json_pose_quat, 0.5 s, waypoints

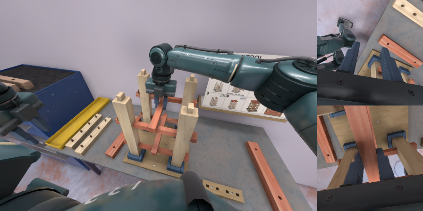R 453 102 326, -1 0 -100, 0 -100 0, 24. L 200 429 349, 0 1 -100, 97 24 0, 37. Base. Head 15 41. Camera 111 22 630, 73 20 -65, 26 -97 0
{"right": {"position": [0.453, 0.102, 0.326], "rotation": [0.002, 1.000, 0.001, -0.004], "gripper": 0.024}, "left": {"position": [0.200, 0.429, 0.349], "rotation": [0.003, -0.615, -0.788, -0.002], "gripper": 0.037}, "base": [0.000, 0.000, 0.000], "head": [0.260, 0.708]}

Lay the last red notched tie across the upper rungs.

{"right": {"position": [0.452, 0.102, 0.306], "gripper": 0.000}, "head": [0.259, 0.708]}
